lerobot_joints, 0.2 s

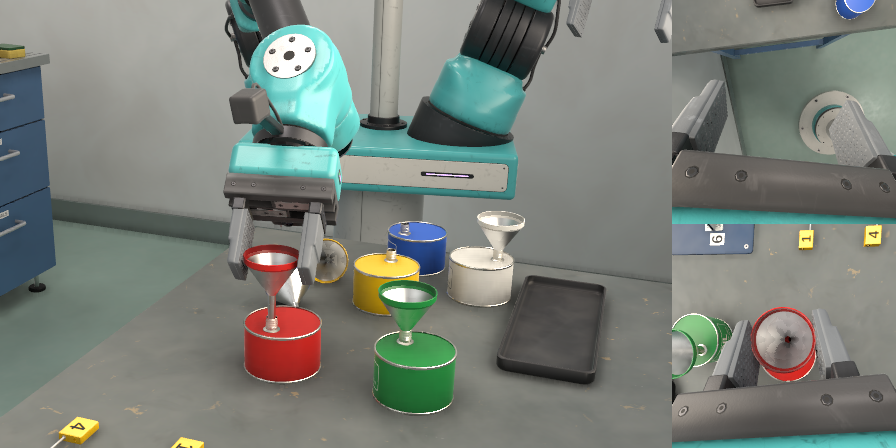R joints -14 67 68 -84 24 -100, 918 -31 106, 70 -1 -71, -2 -100 0, 48. L joints -3 5 126 -17 24 164, 506 309 278, 44 -21 -88, -47 -88 -3, 94. Camera 1622 102 382, -94 -11 -32, -12 99 3
{"right_j1.pos": -13.7, "right_j2.pos": 66.6, "right_j3.pos": 68.0, "right_j4.pos": -84.2, "right_j5.pos": 24.4, "right_j6.pos": -99.5, "right_grip.pos": 51, "left_j1.pos": -2.5, "left_j2.pos": 4.9, "left_j3.pos": 126.0, "left_j4.pos": -17.5, "left_j5.pos": 24.3, "left_j6.pos": 163.6, "left_grip.pos": 100}

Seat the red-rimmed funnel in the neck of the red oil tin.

{"right_j1.pos": -13.2, "right_j2.pos": 67.4, "right_j3.pos": 68.2, "right_j4.pos": -86.8, "right_j5.pos": 24.0, "right_j6.pos": -97.1, "right_grip.pos": 41, "left_j1.pos": -2.5, "left_j2.pos": 4.9, "left_j3.pos": 126.0, "left_j4.pos": -17.4, "left_j5.pos": 24.3, "left_j6.pos": 163.6, "left_grip.pos": 100}
